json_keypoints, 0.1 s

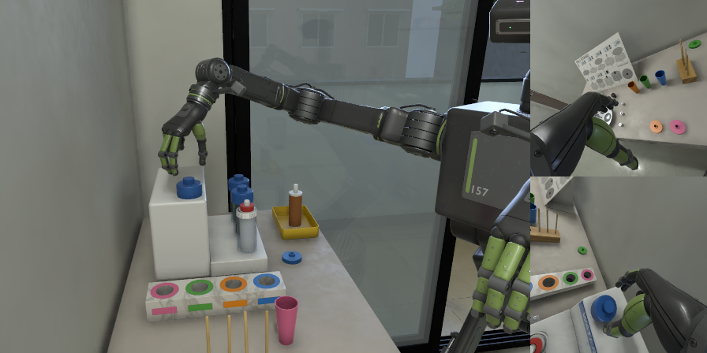R 501 -521 275, -1 0 -100, 98 20 -1, 71, tips 15 4 125, 24 89 126, 7 89 126, -10 40 66, -21 39 59. L 450 157 276, 0 0 -100, -100 0 0, 96, tips 15 12 123, 21 -106 124, 4 -106 125, -13 -107 122, -28 -104 102. Base. Camera 925 315 553, -58 -75 -32, -79 61 0
{"right": {"points": [502.6, -521.3, 395.0, 456.9, -530.3, 275.5, 545.6, -512.4, 274.5], "thumb": [14.5, 3.7, 124.7], "index": [23.8, 89.4, 125.6], "middle": [6.7, 89.2, 125.5], "ring": [-10.2, 40.3, 65.7], "little": [-21.2, 39.4, 59.3]}, "left": {"points": [450.5, 157.1, 396.2, 392.2, 157.1, 276.3, 508.2, 157.2, 276.0], "thumb": [15.1, 12.0, 123.1], "index": [21.1, -105.7, 124.2], "middle": [4.0, -106.2, 125.3], "ring": [-12.5, -106.9, 121.5], "little": [-28.1, -104.4, 102.2]}, "base": [0.0, 0.0, 0.000]}

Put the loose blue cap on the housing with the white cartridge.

{"right": {"points": [502.7, -522.8, 384.5, 457.8, -531.7, 265.0, 544.9, -514.2, 264.0], "thumb": [15.0, 6.3, 124.7], "index": [23.8, 88.5, 125.6], "middle": [6.7, 87.2, 125.0], "ring": [-10.3, 40.2, 65.6], "little": [-21.0, 39.5, 59.1]}, "left": {"points": [450.1, 157.1, 396.3, 391.9, 156.9, 276.4, 507.9, 157.1, 276.2]}}
